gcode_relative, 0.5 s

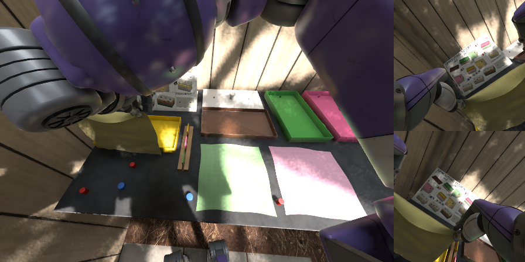R 458 78 246, 24 -6 -97, 93 -27 25, 0, tips 15 36 126, 21 51 126, 3 50 127, -13 47 122. L 516 276 247, 24 -6 -97, -93 27 -25, 0, tips 15 -37 125, 22 -50 125, 4 -48 126, -13 -47 122. Base. Camera 169 -16 481, 61 -13 -78, -21 -98 0

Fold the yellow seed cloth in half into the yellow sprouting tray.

T1 G91 G1 X20.2 Y-6.5 Z-6.7 A0.1 B1.1 C0.1 S0.0
T2 G91 G1 X20.3 Y-6.6 Z-6.5 A0.2 B1.0 C0.0 S0.4
